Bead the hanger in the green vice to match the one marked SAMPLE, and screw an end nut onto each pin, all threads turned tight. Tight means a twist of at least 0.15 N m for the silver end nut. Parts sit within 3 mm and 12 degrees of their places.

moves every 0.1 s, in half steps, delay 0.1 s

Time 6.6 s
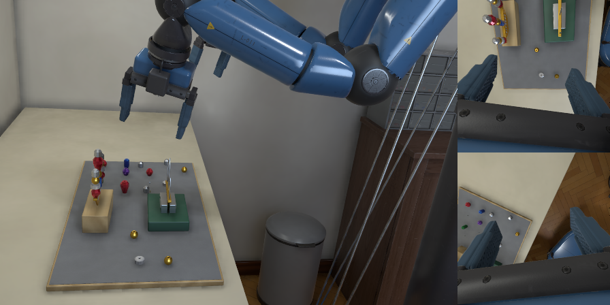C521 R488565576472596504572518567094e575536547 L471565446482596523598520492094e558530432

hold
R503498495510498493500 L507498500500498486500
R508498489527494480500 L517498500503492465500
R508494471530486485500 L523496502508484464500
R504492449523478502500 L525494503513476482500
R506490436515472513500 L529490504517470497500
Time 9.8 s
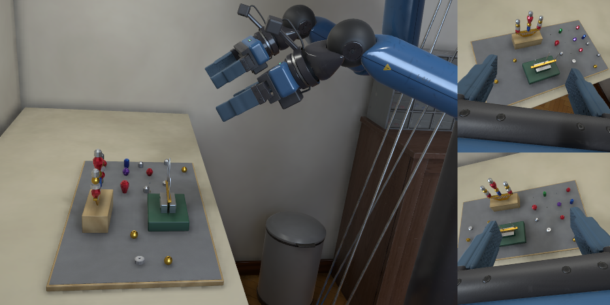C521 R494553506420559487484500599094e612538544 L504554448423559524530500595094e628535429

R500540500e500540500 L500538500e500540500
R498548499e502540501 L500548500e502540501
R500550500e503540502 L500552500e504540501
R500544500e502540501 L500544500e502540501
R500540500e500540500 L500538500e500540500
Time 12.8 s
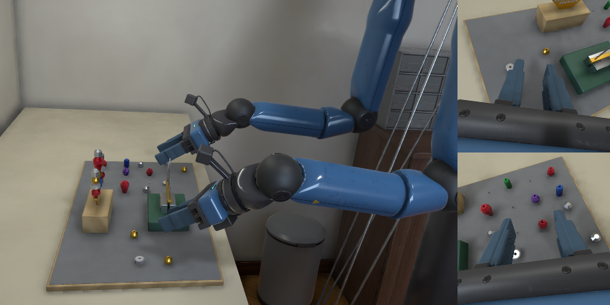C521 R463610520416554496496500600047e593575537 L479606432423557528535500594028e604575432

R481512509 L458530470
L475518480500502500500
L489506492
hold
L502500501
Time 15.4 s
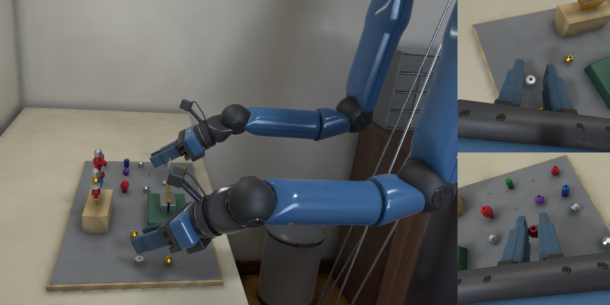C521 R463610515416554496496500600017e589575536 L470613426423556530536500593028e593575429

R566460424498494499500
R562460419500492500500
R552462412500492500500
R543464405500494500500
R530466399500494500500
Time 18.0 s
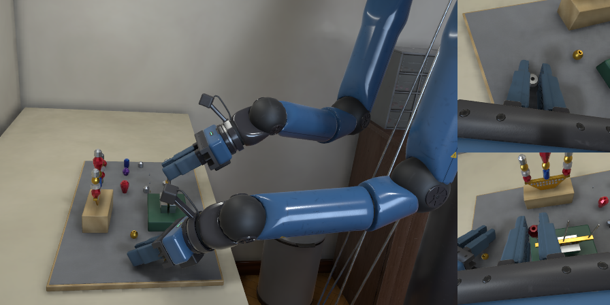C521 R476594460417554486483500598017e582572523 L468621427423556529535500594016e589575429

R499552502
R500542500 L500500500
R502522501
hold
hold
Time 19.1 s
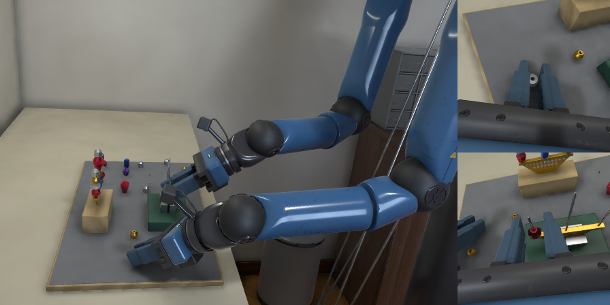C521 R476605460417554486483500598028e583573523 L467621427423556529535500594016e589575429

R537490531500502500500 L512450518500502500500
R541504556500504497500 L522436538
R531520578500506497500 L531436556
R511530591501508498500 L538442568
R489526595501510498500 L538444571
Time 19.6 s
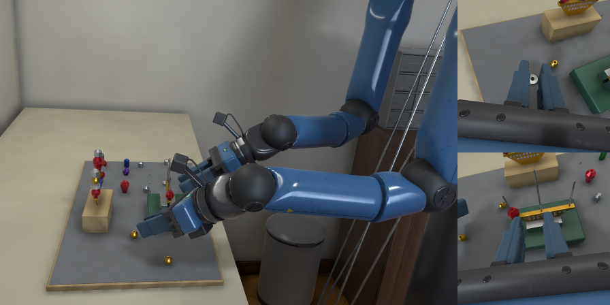C521 R484605471417555488485500599028e592575532 L472608434423556530536500593016e596575430

R470518594500510497500 L538444571500502500500
R457508592501510496500 L538448568
R451502590501512496500 L534452563502502501500
R449500589500512497500 L525464547
R448500588502510497500 L515476530
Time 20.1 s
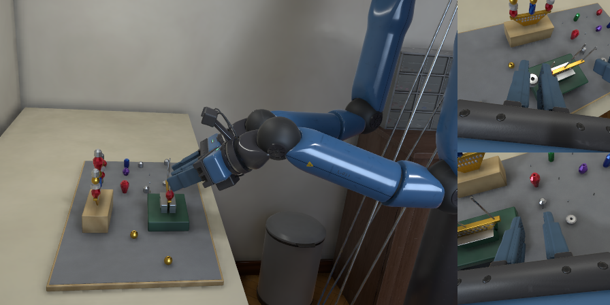C521 R476610497418558495495500600028e595575537 L482593453423556530536501593016e606575430

R444500586502510497500 L507488515
R440502582501510496500
R430504575500510497500
R425506567500510497500
R424506559500508497500
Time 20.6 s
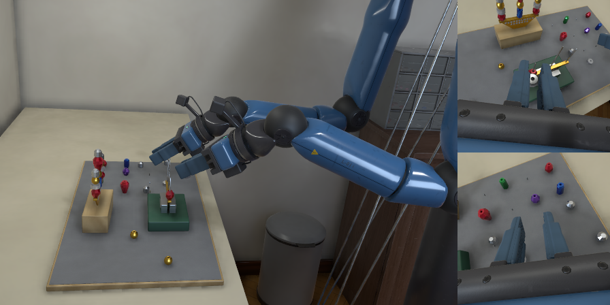C521 R460610520420560503504500600028e585574535 L484590457423556531537500593016e607575430

R427506549501508498500
R443504533501506498500
R463502521
R484500508
L502498501
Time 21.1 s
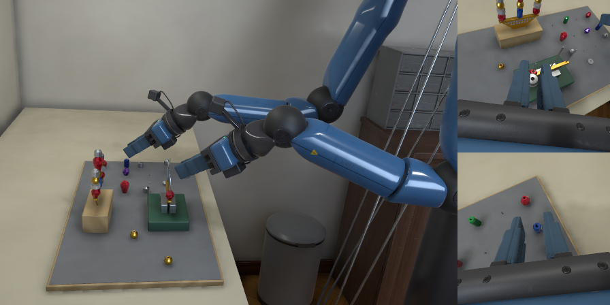C521 R443612532422562507509500600028e568570536 L484590457423556531537500593016e607575430

hold
hold
R493518500 L481500509
R484536501 L465500519
R484542501 L462504520
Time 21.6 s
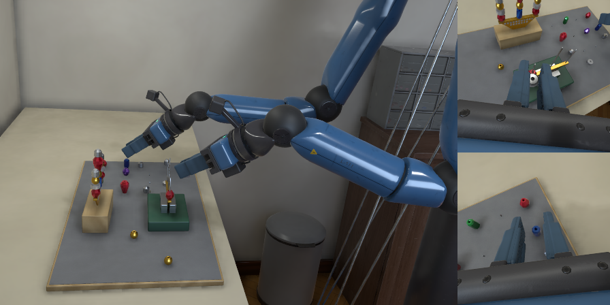C521 R442613532421561507509500600028e567569535 L483590458423556531537500593016e605575430

R490536500500502500472 L470506515
R497522500 L484506508
R500506500500500500500 L496510502
R501498498 L500512500
L502516501
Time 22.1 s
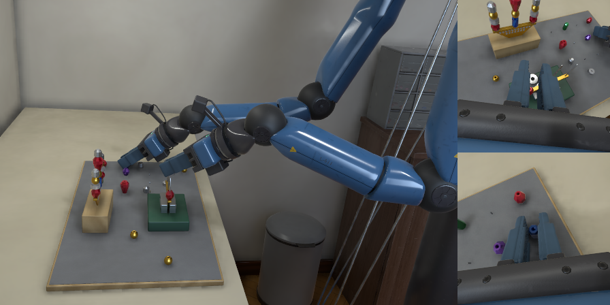C521 R439621532422562508510500599013e563568535 L476592461423556531537500593016e599575431

L502524501
L500530500500502500512
L500530500
L500522500
L500512500
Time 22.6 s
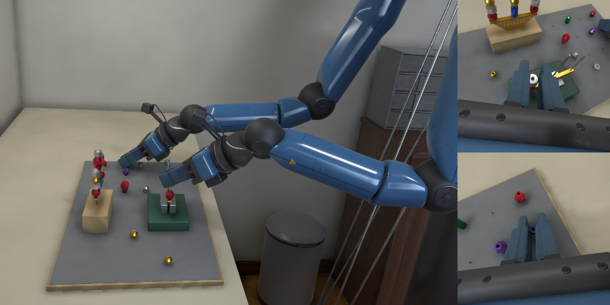C521 R439621532422562508510500599012e563568535 L476599461423556531538500593016e600575431

hold
hold
hold
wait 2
R500484500 L512492496
R503468495 L524486487
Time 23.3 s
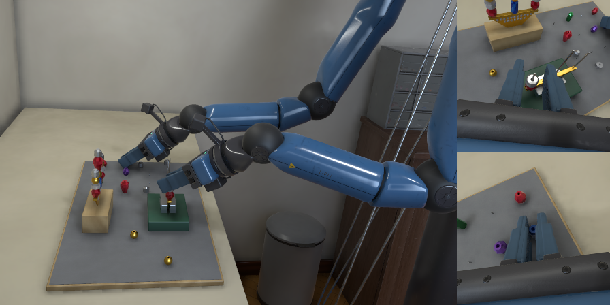C521 R439621532422562508510500599012e563568535 L476600461423556531538500593028e600575430

R518454478500496500500 L530496465500508500500
R533446457500492500500 L524512446500518500500
R547448437500490500500 L494534442502524501500
R552456426500490500500 L461548448502526501500
R554462423500488500500 L435548464500520503500
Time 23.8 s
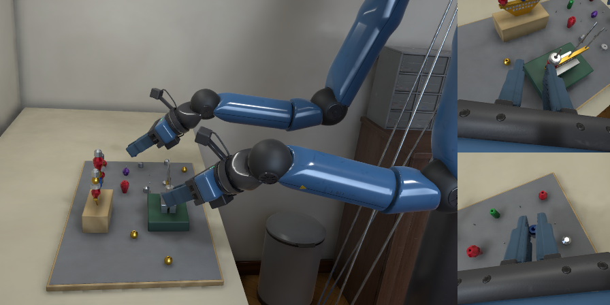C521 R448608521421562503504500600012e571571534 L479604450428555542550500586028e603575431

R553464422500488500500 L425540481499512502500
R555462422500488500500 L439528493500508500500
R558460421500488500500 L463514496500504500500
R560460422500488500500 L487506498
R558460421500488500500
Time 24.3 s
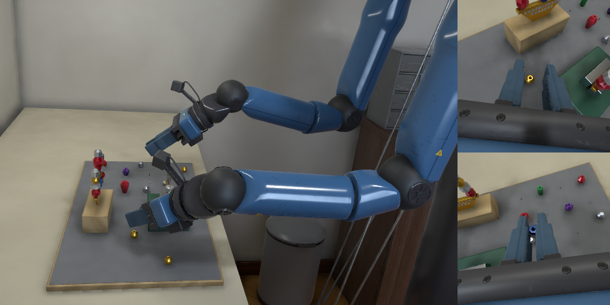C521 R463597500421562495493500600012e582573532 L464612446432554549558500581028e583574429

R558462421500488500500 L500498500
R555462422500488500500
R553464425498488499500
R550466430498488499500
R538474446500492500500
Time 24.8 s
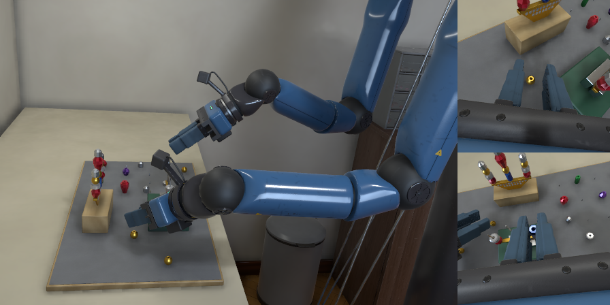C521 R478587479423562486482500598012e587574531 L464612446432555549558500581028e583574429

R524484466500496500500
R512492484
R503496495500498500500
R500500500
hold
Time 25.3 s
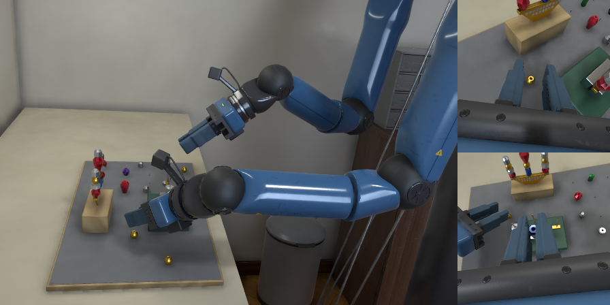C521 R483584473423562484479500598012e587574529 L464612446432555549558500581028e583574429

R496500499 L500502500
R480500493 L494518505
R464500489 L486534510
R459502488 L486540510
R467506491 L490536507500500500472
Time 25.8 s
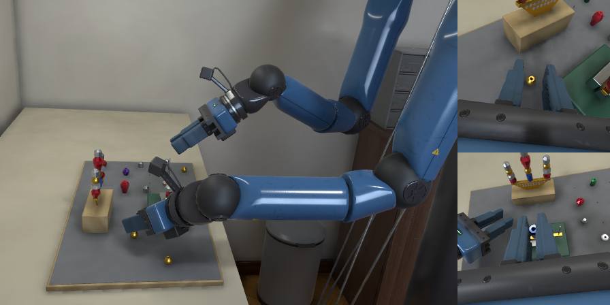C521 R477584471423562484479500598012e584573527 L462617447432555549558500581028e581574429

R482508495 L498522503
R494508498 L502506501
R500512500
R502518501
R500536500
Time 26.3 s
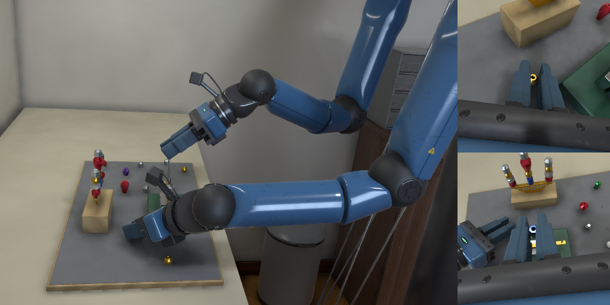C521 R474587470423562484479500598012e581572525 L461621448432555549558500581014e579573429

R500558500
R500560500
R500554500500500500514
R500546503 L500500500
R500538500
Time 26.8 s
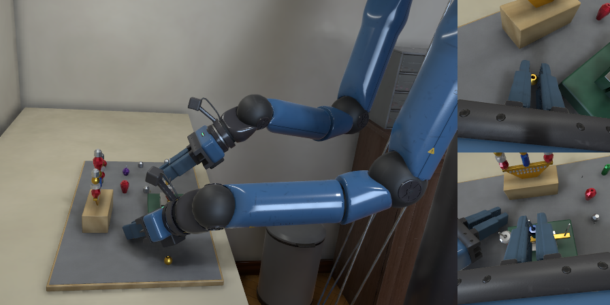C521 R474601470423562484479500598012e583573527 L461621448432555549558500581014e579573429

R500522500
R500508500
hold
hold
R500498500
hold
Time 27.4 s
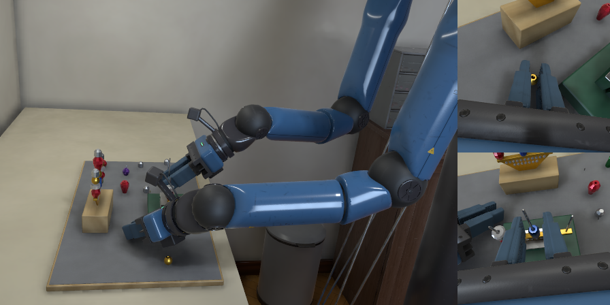C521 R474605470423562484479500598026e583573527 L461621448432554549558500581014e579573429

hold
R512490504 L500482500
R527482507 L502462501
R549484520500502500500 L514434505500496500500
R562492537499504502500 L531414512500492500500
R539500559499508504500 L547408521500488500500
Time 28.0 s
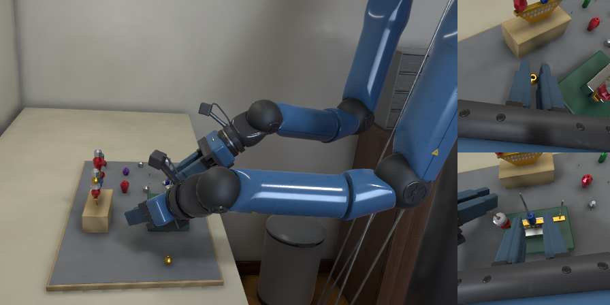C521 R481602473423562484480500598026e588574530 L463611449431555547556500583014e582574429

R499508578499512504500 L559416527500484500500
R460508582498514506500 L570434530500478500500
R436502580500516507500 L572450529500478500500
R429500577501516506500 L557466523502482501500
R425500575501516506500 L540478516502488501500
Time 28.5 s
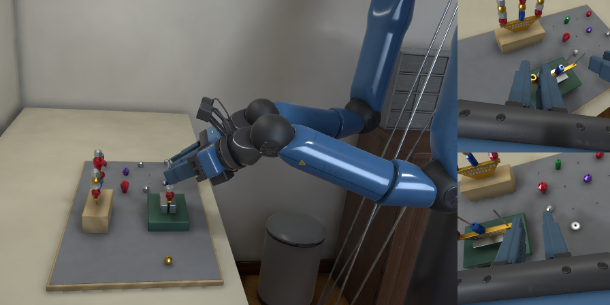C521 R475603494418557493492500600026e594575536 L481592456424555534541500591014e602575431

R424504573500516507500 L519490508
R422508569500516507500 L505498503
R419512566501516506500 L499500502
R416514563501514506500
R414518559501514506500
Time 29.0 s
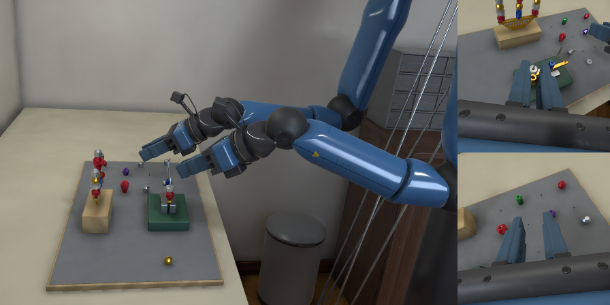C521 R454606513415553505506500600026e582574533 L484590457422555532538500593014e608575430

R415520555501514506500
R418520550501512506500
R423518546500510503500
R441514534500508503500
R462508522500506503500
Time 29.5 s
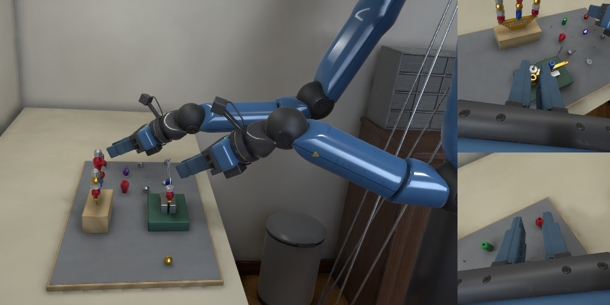C521 R432611528414549515517500598026e561567532 L484590457422555532538500593014e608575430

R483504510
hold
hold
hold
R490518500 L481500509
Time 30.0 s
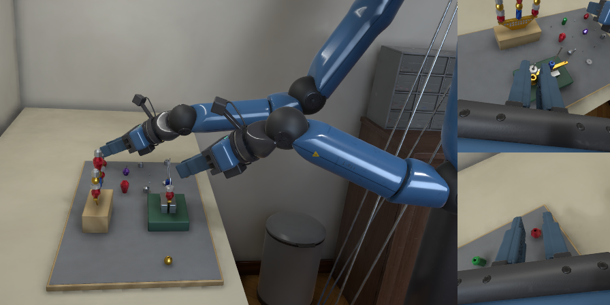C521 R429612530414548517519500598026e556564532 L484590457422555532538500593014e608575430

R480536501 L465500519
R483542500 L462502520
R488536499500500500474 L470506515
R496520499 L484508508
R500506500 L495510504
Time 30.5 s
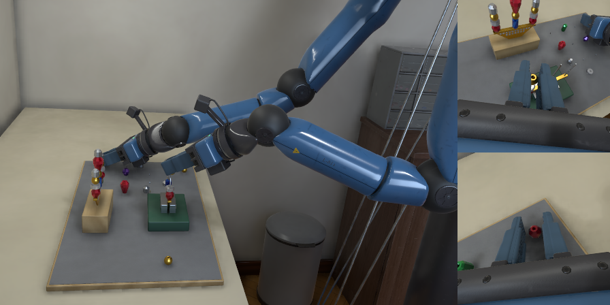C521 R425621530414548517519500598026e548560531 L476591461422555532538500593014e600575430

L502512501
L502516501500500500514
L500524500
L500532500
L500520500
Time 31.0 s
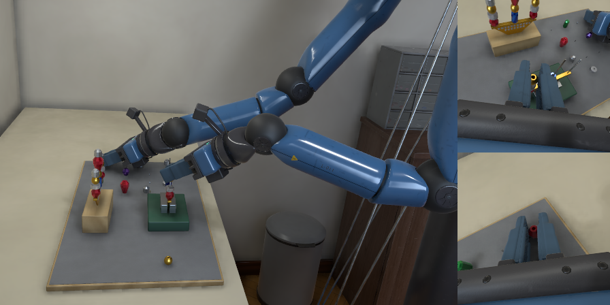C521 R425621530414548517519500598016e547559531 L476596461423555532538500593015e600575430

hold
hold
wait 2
R500482500 L513490495
R505464496 L526484484
R530450475500494500500 L531496456498502496500
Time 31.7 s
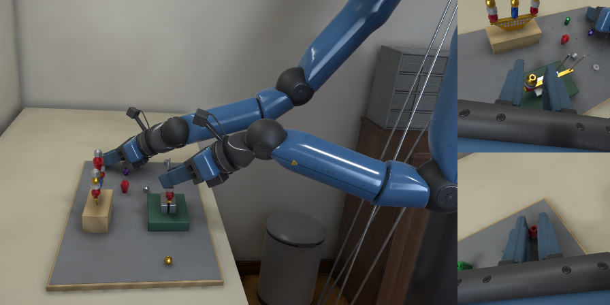C521 R425620530414548517519500598016e548559531 L477597461423555532538500593028e601575430

R557446454500488500500 L531518429495504489500
R574450440500486500500 L520536413495506487500
R580458432502484501500 L507550407493508485500
R581464430502484501500 L500556407493508485500
R580466432499484502500 L500554414492506487500
